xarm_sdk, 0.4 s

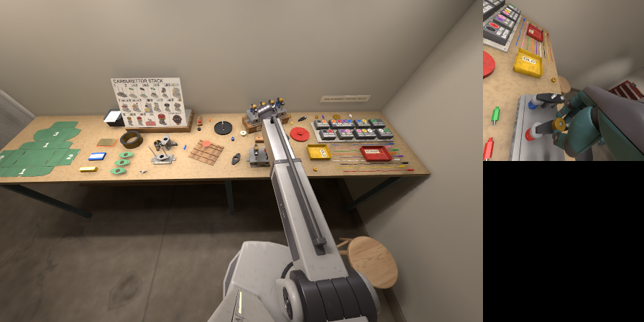R 656 194 976, -1 0 -100, -26 -97 0, 20, tips 15 29 121, 25 64 123, 5 64 123, -8 29 66, -17 31 57. Base. Camera 22 196 1678, 54 19 -82, 34 -94 0
arm.set_servo_cartesian([656.1, 193.7, 975.6, 179.9, 0.4, -14.8])
arm.set_gripper_position(182)
arm.move_thumb(15.0, 28.9, 121.1)
arm.move_index(24.6, 63.8, 123.1)
arm.move_middle(5.2, 63.8, 122.6)
arm.move_ring(-7.5, 28.6, 65.6)
arm.move_little(-17.0, 30.7, 57.3)
base.move(0.0, 0.0, 0.0)

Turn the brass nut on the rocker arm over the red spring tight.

arm.set_servo_cartesian([655.6, 193.4, 976.1, 180.3, 0.2, 22.6])
arm.set_gripper_position(243)
arm.move_thumb(15.0, 25.7, 121.2)
arm.move_index(24.3, 67.6, 123.2)
arm.move_middle(5.2, 68.0, 122.4)
arm.move_ring(-7.6, 27.9, 65.4)
arm.move_little(-16.5, 30.7, 57.7)
